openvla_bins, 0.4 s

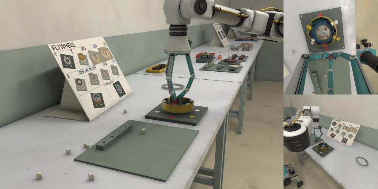R 117 6 992, 0 97 26, 45 23 -86, 8, tips 0 -11 198, 8 4 199, -10 6 199. Base. Camera 356, 0 -96 -26

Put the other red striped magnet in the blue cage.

143 115 179 128 109 122 0 128 128 128 128 128 128 128 128 128 128 128 128
